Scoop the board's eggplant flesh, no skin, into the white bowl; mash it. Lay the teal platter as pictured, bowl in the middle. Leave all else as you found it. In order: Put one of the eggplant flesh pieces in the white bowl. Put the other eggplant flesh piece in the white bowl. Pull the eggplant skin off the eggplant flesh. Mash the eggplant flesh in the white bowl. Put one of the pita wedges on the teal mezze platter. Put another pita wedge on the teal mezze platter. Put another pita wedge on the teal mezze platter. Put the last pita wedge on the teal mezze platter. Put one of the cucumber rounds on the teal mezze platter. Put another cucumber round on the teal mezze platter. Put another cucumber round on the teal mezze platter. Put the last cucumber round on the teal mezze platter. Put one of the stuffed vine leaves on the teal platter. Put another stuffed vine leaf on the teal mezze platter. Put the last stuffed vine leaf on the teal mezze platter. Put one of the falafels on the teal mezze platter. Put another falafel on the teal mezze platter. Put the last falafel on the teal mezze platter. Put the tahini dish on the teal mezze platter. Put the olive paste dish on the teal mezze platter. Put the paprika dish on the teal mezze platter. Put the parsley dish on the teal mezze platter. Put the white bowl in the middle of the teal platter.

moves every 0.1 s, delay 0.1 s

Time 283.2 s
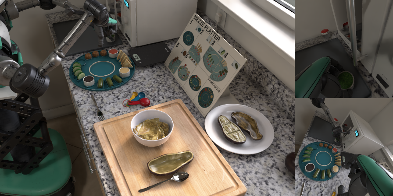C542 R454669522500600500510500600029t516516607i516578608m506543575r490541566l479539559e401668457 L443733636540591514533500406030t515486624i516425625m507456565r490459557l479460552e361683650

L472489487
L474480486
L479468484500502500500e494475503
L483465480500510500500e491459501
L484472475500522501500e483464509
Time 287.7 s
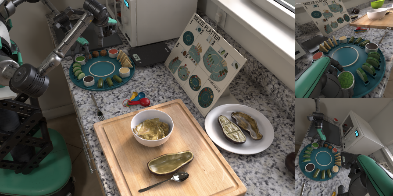C542 R454669522500600500510500600029t516516607i516578608m506543575r490541566l479539559e401668457 L411735581495591458401501513030t517486625i516425625m507455563r490457556l478458551e335684671

hold
Lt498484498
hold
Lt498488498i500511498
Lt500496500i500504500
Lt500501500i500499500
hold
Lt500502500i500498500
Lt500503500i500498500
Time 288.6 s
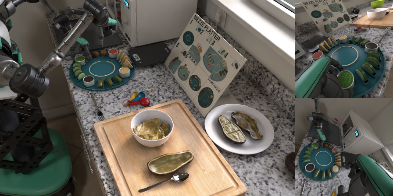C542 R454669522500600500510500600029t516516607i516578608m506543575r490541566l479539559e401668457 L411735581495591458401501513033t517487625i515423625m507455563r490457556l478458551e335684671

Lt500506500i500493500m500500502r500501501l500501501
Lt499505500i500492500m500501506r500501502l500500503
Lm500502507r500502506l500501504
Lt499501500m500501507r500501504l501503504
Lt499500500m500500505r501503504l501502505
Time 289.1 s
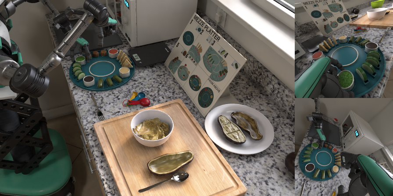C542 R454669522500600500510500600029t516516607i516578608m506543575r490541566l479539559e401668457 L411735581496591458401501513042t516493625i515415625m507457569r490459560l478459554e335684671

Lr500502503l501500503
Lm500499502r500501503l500499503
Ll500500502
L500498500r500500502
L500489500r500499502
L501477500500501499500l501500500
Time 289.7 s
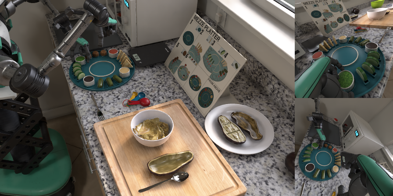C542 R454669522500600500510500600029t516516607i516578608m506543575r490541566l479539559e401668457 L411735581496591458401501513042t516493625i515414625m507456574r490461564l478461559e335684671

L508464499502505497500
L517457499504510495500
L531456498507518491500e518482487
L543459498510525487500
L549460497512529485500
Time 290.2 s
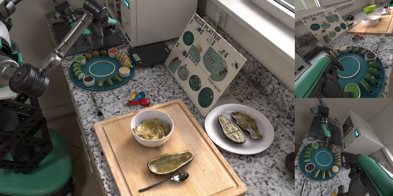C542 R454669522501600500510500600029t516516607i516578608m506543575r490541566l479539559e401668457 L418718581497593464404507527042t516493625i515414625m507456574r490460566l479461559e339678668

L549461497512529484500
L548462498512529484500
L544465498511527484500
L528477499507518489500
hold
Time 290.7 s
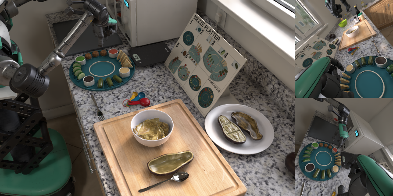C542 R454669522500600500510500600029t516516607i516578608m506543575r490541566l479539559e401668457 L443699581508598484433517572042t516493625i515414625m507456574r490460566l479461559e357675653

hold
hold
hold
hold
L501500500
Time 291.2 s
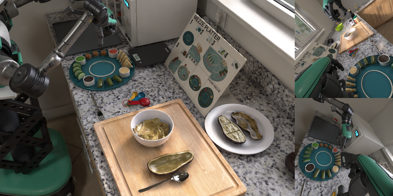C542 R454669522500600500510500600029t516516607i516578608m506543575r490541566l479539559e401668457 L446696581511598486439518577042t516493625i515414625m507456574r490460566l479461559e359675651

L501499500
L501499500
hold
hold
hold
B500498500
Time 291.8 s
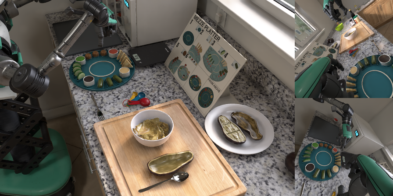C542 R454669522500600500510500600029t516516607i516578608m506543575r490541566l479539559e401668457 L446696581511598486438518577042t516493625i515414625m507456574r490460566l479461559e359675651

B501493500
B501485500
B501477500
B502469499
B503462499
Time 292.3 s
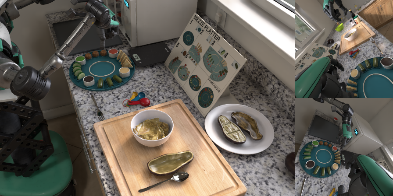C542 R457669516501600499510501600029t516516607i516578608m506543575r490541566l479539559e403668452 L449696575511598486438518577042t516493625i515414625m507456574r490460566l479461559e362675646

B503455499
B503449500
B504444499
B504441499
B504438499
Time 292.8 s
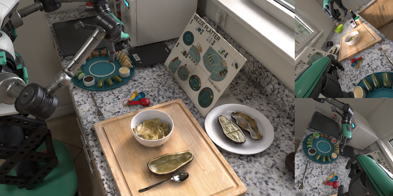C542 R469669493501600500510500599029t516516607i516578608m506543575r490541566l479539559e414668430 L461696552511598486439518577042t516493625i515414625m507456574r490460566l479461559e373675625

B504436499
B505435499
B504436499
B504438499
B504441499
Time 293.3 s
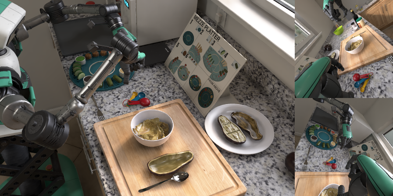C542 R485669463500600500511500599029t516516607i516578608m506543575r490541566l479539559e429668401 L477697522511598486439518577042t516493625i515414625m507456574r490460566l479461559e389675595

B504445499
B503449499
B503455499
B503461500
B502469500
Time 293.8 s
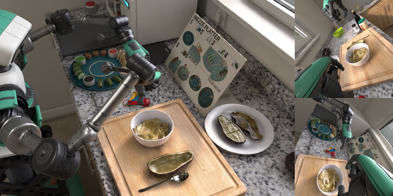C542 R497669439500600500511500599029t516516607i516578608m506543575r490541566l479539559e441668376 L489696498511598486439518577042t516493625i515414625m507456574r490460566l479461559e402675571

L499500503500500500500 B502477500
B501485499
L498499503
hold
hold
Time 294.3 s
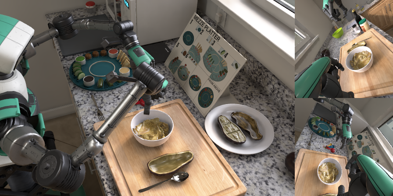C542 R501670431500600500511500599029t516516607i516578608m506543575r490541566l479539559e446668367 L493697490511599487439517578042t516493625i515414625m507456574r490460566l479461559e407675561

hold
hold
hold
Li500499500m500500501
Lt499504500i501494501m499500509
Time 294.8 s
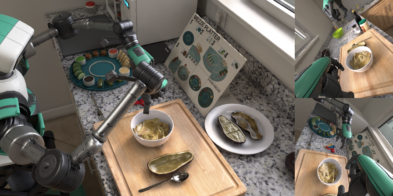C542 R500669431500600500511500599029t516516607i516578608m506543575r490541566l479539559e446668367 L493696491511598486439517578042t516493625i515414625m507456574r490460566l479461559e407675561

Lt499511500i504489501m498488533
Lt500516499i506483499m499467546
Lt500516499i506489499m500446540
Li505491498m501450520
Lt500505499m501468504
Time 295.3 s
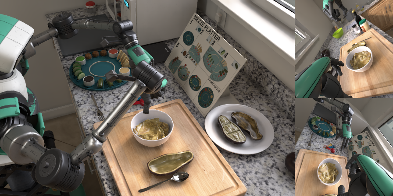C542 R500669431500600500511500599029t516516607i516578608m506543575r490541566l479539559e446668367 L493696491511598486439517578087t515509624i522397625m505417624r490460566l479461559e407675561

Lm501485500
hold
Ri500500501
Rt502497506i500505508m500501508
Rt502489514i502515516m499510529
Rt500479516i506525514m499537546
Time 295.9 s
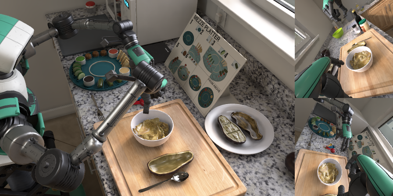C542 R500669431500600500511500599030t516516608i516579610m506543576r490541566l479539559e446668367 L493696491511598486439517578096t515512623i524394624m506393626r490460566l479461559e407675561

Rt498477510i506521508m500559541
Rt501483502i505509502m501546522
Rt499493500i503501501m501528504
Rt499496499i502501500m501512499
hold
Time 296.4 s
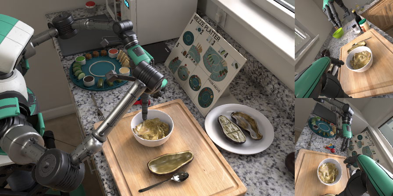C542 R500669431500600500511500599096t517490623i523604625m506598626r490541566l479539559e446668367 L493696491511598486439517578096t515512623i524394624m506393626r490460566l479461559e407675561

R501502500501499500500t499506501i500496501m500496500 L500500498500501500500t500493501i500505501m500503499
R506516501505491501500t500512501i500490501m500488500 L501500485498505499500t500487501i500511501m500509499
R512531502508483501500t500516501i500488501m500488500 L502500470497510498500t500484501i500514501m500512500
R516540502511479501500t500513500i500489500m500488500 L503501461496513498500t500487500i500512500m500512500
R517541502512479502500t500512500i500490500m500488500 L504503461496514498500t500487500i500512500m500512500
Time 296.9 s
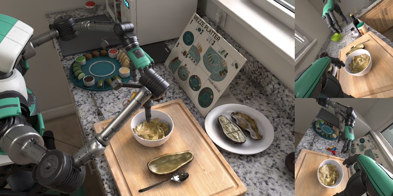C542 R502675432499600505499495600081t515499624i524595626m506595625r490541566l479539559e447671367 L493696485511598483445520581083t515501624i524405625m506401625r490460566l479461559e410677558

R516540503511479502500t500513500i500490500m500488500 L503508468496511498500t500486500i500512500m500512500
R514538504510480501500t500514500i500490500m500488500 L501514477497508498500t500486500i500512500m500512500e508509486
R510535504508484501500i500490500m500490500 L500519488t500495500i500511500m500512500
R507532502505489500500t500502500i500490500m500495500e508509509 L500521496t500498500i500505500m500511500
R504529500t500502500i500495500m500496500e504506503 L500514500500501500500t500498500i500504500m500505500
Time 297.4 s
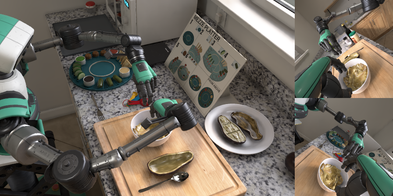C542 R510695435491597522465476591045t515518624i524580626m506577625r490541566l479539559e454678373 L495702470510597477461526588046t515482624i524423626m506420625r490460566l479461559e416682549

R501525500501498500500e498505498 Lm500503500
R499515500t500509499i500497499m500495499r500500498l500500499 L499500500t500499500
R499505500t500500499i500498500m500499500r500499500l501500500 Lt500495499i500504499m500504499r500500499l500500499
Rt500499500i500499500m500501500r500500501 Lt500499500i500501500m500501500r500500501l500501500
Rl500500501 Li500499500
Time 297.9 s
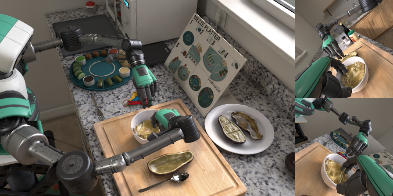C542 R511705435489597524461474588033t515524624i524573625m506571625r490540565l479539559e454681374 L495705470510597476461526589038t515480624i524427625m506427625r490460566l479461559e415683549

Lr500500501l500500501
Li500499500
L499499499
hold
hold
hold
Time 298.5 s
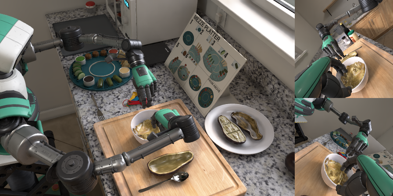C542 R511705435489597524461474588038t515520624i524573626m506574625r490541566l478539560e454681373 L495705470510597476461526589038t515480624i524427625m506427625r490460566l479461560e415683549

R501510500 L499510503
R502520500 L498520505
R502525500 L498525506
R501522501 L499522504
R500519500 L499520502
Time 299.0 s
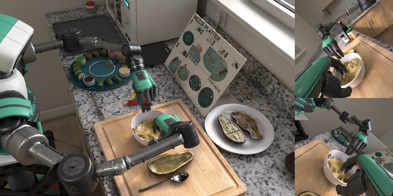C542 R512713435489597524461474588038t515520624i524573626m506574625r490541566l478539560e454683373 L494713472510597476461526589038t515480624i524427625m506427625r490460566l478461560e414687551

R499516500 L499518500
R499510500 L499511500
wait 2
R500499500
Rt500503500i500496500m500498500 Lt500497500i500503500m500503500
Rt500505500i500494500m500495500 Lt500495500i500505500m500505500
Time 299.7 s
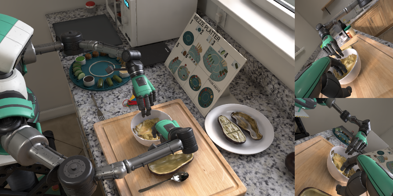C542 R512719435489597524461474588038t515520624i524573626m506574625r490541566l478539560e454685373 L494719472510597476461526589038t515480624i524427625m506427625r490460566l478461560e414691552

Rt500505500i500494500
Rt500504500i500494500m500495500 Lt500496500i500505500m500505500
Rt500504500i500494500m500495500 Lt500496500i500505500m500505500
Rt500504500i500494500m500495500 Li500505500m500505500
Rt500504500i500494500m500495500 Lt500496500i500505500m500505500
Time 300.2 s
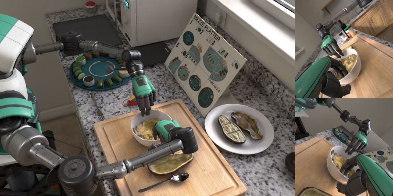C542 R512719435489597524461474588025t515526624i524565626m506567625r490541566l478539560e454685373 L494719472510597476461526589025t515474624i524434625m506434625r490460566l478461560e414691552

Rt500504500i500494500m500495500 Lt500496500i500505500m500505500
Rt500504500i500494500m500495500 Lt500496500i500505500m500505500
Rt500504500i500497499m500495500 Lt500496500i500505500m500505500
Rt500504500i500499499m500495500 Lt500496500i500500499m500501500
Rt500504500m500495500 Lt500496500i500499499m500500499
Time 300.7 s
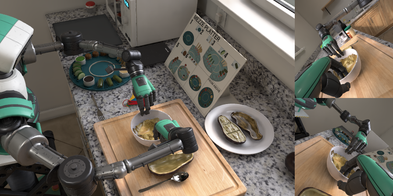C542 R512719435489597524461474588011t515532624i524558626m506559625r490541566l478539560e454685373 L494719472510597476461526589012t515468624i524440626m506441626r490460566l478461560e414691552

Rt500505500m500499500 Lt500496500m500499499
Rt500505500m500500499 Lt500496500
Rt500505500m500501499 Lt499496500i500499500
Rt500505500 Lt499496500
Rt499505500 Lt500496500
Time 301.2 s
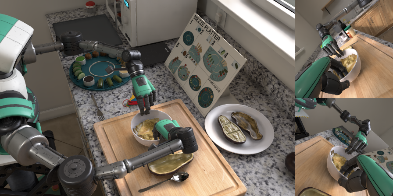C542 R512719435489597524461474588005t516539624i524559626m506558625r490541566l478539560e454685373 L494719472510597476461526589009t515462624i524438625m506439625r490460566l478461560e414691552

Rt500504498i499496499m500497499r500500499l500500499 Lt500496500
Rt501511495i498492497m499493497r500500497l501500497 Lt501495498i499502499m500503499r500500499l500500499
Rt502516492i498489496m499491496 Lt501488494i499507498m500507497r500500497l500500497
Rt502517493m499491496r500500497 Lt502481490i498511497m499511495l501500497
Rt502518492i498489496m500490496r500500497l501501497 Lt502482491i498511497m499511495r500500497
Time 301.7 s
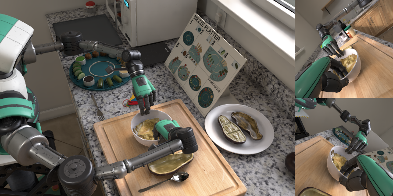C542 R512719435489597524461474588000t515543623i524558625m506557625r490540564l479539557e454685373 L494719472510597476461526589000t516455622i523439624m507441625r490460565l478461558e414691552

Rt503519491m500490495 Lr500500497l501499498
Rt503521490i497488495m500489495r500500497 Lr500500497l501499498
Rr500500497l500500498 Lr500500497l500500498
Rl500500498 Lr500500497l500500498
Rr499501497l500500498 Ll500500498
Lr500499497l500499498
hold
Rt503520491r500501498l500501499
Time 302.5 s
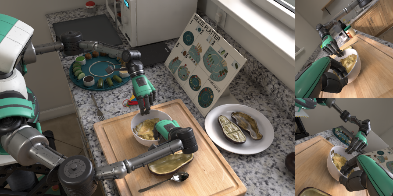C542 R512719435489597524461474588000t515543623i523557625m507557625r490541558l479540552e454685373 L494719472510597476461526589000t515454622i523440625m506441624r490460558l479460553e414691552

Lr500499499l500499498
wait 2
Rr500502499l500501499 Lr499499499
R500497499 L500497500
R500487500 L500487500
R500474500 L499474501
R498465501 L497465502e500481501
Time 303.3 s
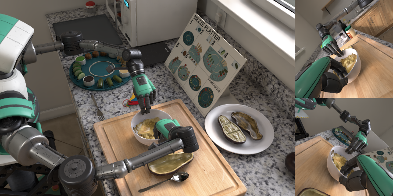C542 R512716435489597524461474588000t516543623i523557625m507557625r490543555l478542550e454685373 L495717472510597476461526589000t515454622i523440625m506442625r490458556l478458551e414691552

R496464505 L495464505e499480503
R490468517e500488502 L490469517e492485514
R485475530 L485474530
R479484542 L479484543
R475491548 L475491549
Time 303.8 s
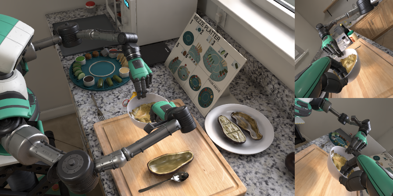C542 R507702443489597524461474588000t516543623i523557625m507556625r490544555l478542550e454680374 L490702480510597476461526589000t515454622i523440625m506442625r490458556l478458551e411683556

R473496551e502498503 L473497552500500500500e468506539
R473498551t502520491i498489496m498489494e504496506 L473498552e466504536
R473499550e506497509 L473499551t502483492i499510496m499511495r500499499e464505533
R473499550e508497512 L473499551e464506529
R473498550e509497515 L473499552e464506526
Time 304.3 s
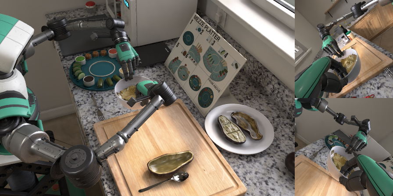C542 R493701469489597523461475588000t515543623i523557625m506557625r490544555l478542550e456679377 L476701506511596476461526588000t515454622i523440625m506442625r490458556l478458551e395686574

R473498551e510495518 L473498552e465504522
R473498551e511495521 L473498552e465504519
R474498551e511494524 L473498552e464503517
R473499550e511494527 L473499552e465502514
R474499550e510493530 L473499552e466501512
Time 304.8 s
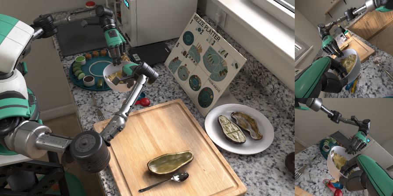C542 R479701494489597523461474588000t515543623i523557625m506557625r490544555l478542550e461676388 L462701531511596476461526588000t515454622i523440624m505442625r490457556l478458551e376689585

R473498550e509492532 L473499552e466498510
R474499550e508493534 L473499552
R474498551e506492536 L474498552
R474499550e504490539 L474498552
R473499550e502491541 L473499552
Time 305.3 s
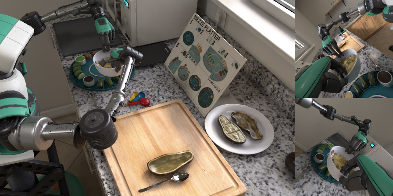C542 R465701520489597523461475588000t515543623i523557625m506557625r490544555l478542550e465672406 L447701557511596476461526588000t515454622i523440624m505442625r490457556l478458551e359688589

R473498550e500493544 L473499551501500500500
R474500549e497493544 L474500550t502484493
R476502547e494493542 L475502548
R481510537 L479510539
R486519526 L485519527
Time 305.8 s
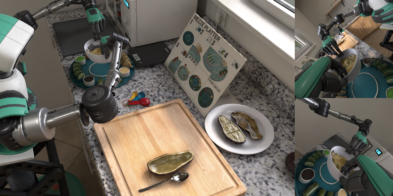C542 R451702545489597523461475588000t515543623i523557625m506557625r490544555l478542550e464668428 L434702581511596476461526588000t515454622i523441624m505442625r490457556l478458551e349687590

R493525513 L493524514
R498526504 L498525506
R500526499 L500525501
R500523499e502509499 L499523500
R500515499 L499515500
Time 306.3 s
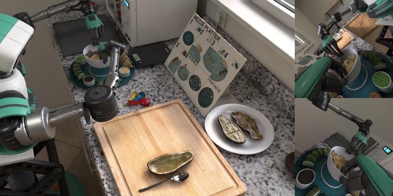C542 R448715550489597523461474588000t515543623i523557625m506557625r490544555l478542550e463673435 L431715587510597476461526589000t515454622i523440624m505442625r490457556l478458551e345689590

hold
hold
Rt502518491i498488495
R500499498 L500499499
R501504498 L500503499
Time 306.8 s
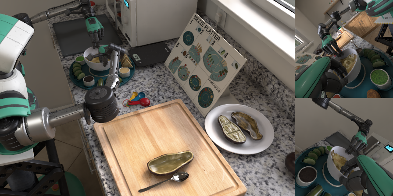C542 R448717550489597523461474588000t515543623i524557625m506557625r490544555l478542550e463674435 L431718587510597476461526589000t515454622i523440624m505442625r490457556l478458551e345690589

R502508498 L501508499
R502510498 L501509499
R502508498 L501508500
R501507498 L500506500
R501505498 L500504500
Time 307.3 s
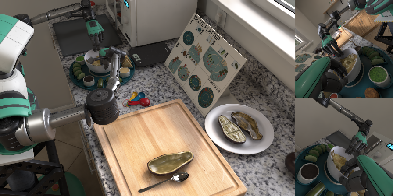C542 R448722550489597524461474588000t515543623i524557625m506557624r490544555l478542550e464677435 L431723587510597476461526589000t515454622i523440624m505442625r490457556l478458551e345691589

R500503498 L499502500
hold
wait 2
R501501498t501509497i499494498m500494497 L500500500t501492497i499506498m500506497
Rt500501500i500500501m500499500 Lt500501500i500501500m500501500
Rt500499500i500501500m500501500 Li500499500m500499500
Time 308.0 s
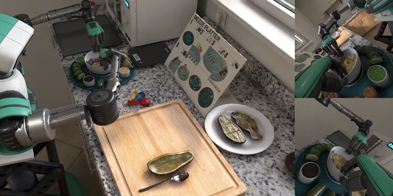C542 R448723550489597524461474588000t515543623i524557625m506557624r490544555l478542550e464678435 L431723587510597476462526589000t515454622i523440624m505441625r490457556l478458551e344691589

R501500499t500499500i500501500m500502500 L500500500t500502500i500499500m500499500
Rt500498499i500502499m500502499 Lt500502500i500498500m500498500
Rt500497499i500502499m500502499 Lt500503500i500498500m500498500
Rt500489501i500509500m500508500r500498504l500499503 Lt500514501i500491500m500492499r500501504l500501503
Rt500483502i500513500m500513501 Lt500519501i500485500m500486499r500501503
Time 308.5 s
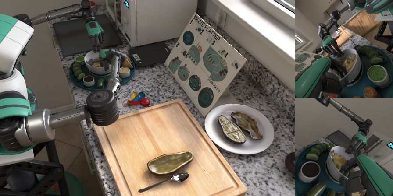C542 R448723550489597524461474588005t515540623i524560625m506560624r490544555l478542550e464678435 L431723587510597476461526588005t515457623i523437625m505438626r490457556l478458551e344691589

Rt500484502i500510501m500510501r500498507l501498506 Lt500518501i501488500m501490499r500502507l501502506
Ri500505500m500506500r500499504l500499503 Lt500511501i501495500m501496500r500501504l500501503
Li500502501
Rr500500502l501499503 Li500504501m500501501r500500502l500500502
Lt500501500i500503500r500500502
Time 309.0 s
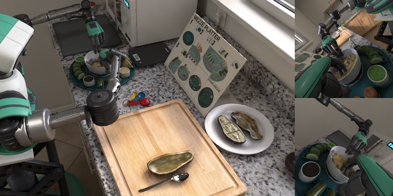C542 R448723549489597524461474588035t515522625i524572626m506572625r490541562l478540556e464678435 L431723587510597476461526588037t515478624i524424625m506427625r490459562l478460556e344691589

Rr500500502 Lr500500502
Rr500500502l500500502 Lr500500502l501500502
Lr500500502
hold
Rr500499501
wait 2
R500492500 L500492500
R500480500 L500480500
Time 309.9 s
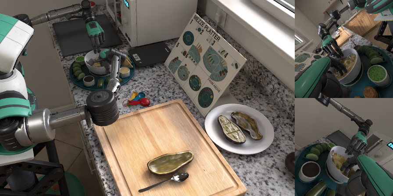C542 R448723549489597524461474588036t515522625i524572625m506572625r490540566l479539560e464678435 L431723587510597476461526589036t514478624i524427625m506427625r490459566l479460559e344691589

R499468499e498484498 L499469500
R498463496e497478497 L496464500
R495462489 L489462504
R491461479 L479461509
R487462470 L469461512
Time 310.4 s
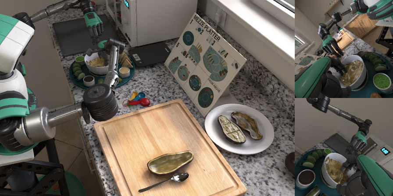C542 R448708548489597524461474588036t515522625i524572625m506572625r490540566l479539560e463670432 L429709587510597476461526589036t514478624i524427625m506427625r490459566l479460559e345689590

R485462465 L464462513
R484463463e496481465 L463463515
R484463463e493479466 L463464516
R488471471 L471472512
R494486485 L485486506
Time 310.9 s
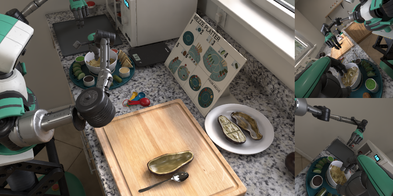C542 R441689530490596524461474588036t515522625i524572625m506572625r490540566l479539560e462660416 L412689594511597477461526588036t514478624i524427625m506427625r490459566l479460559e338685589

R498497496
L501500501
L501500500
hold
hold
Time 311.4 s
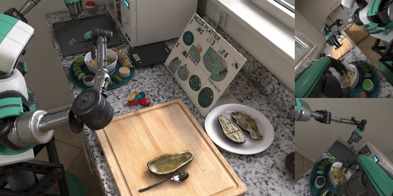C542 R439686526489597524461474588036t515522625i524572625m506572625r490540566l479539560e462658412 L408686596510597476461526588036t514478624i524427625m506427625r490459566l479460559e337684589

R499499500 L500500498
L500500499
hold
hold
hold
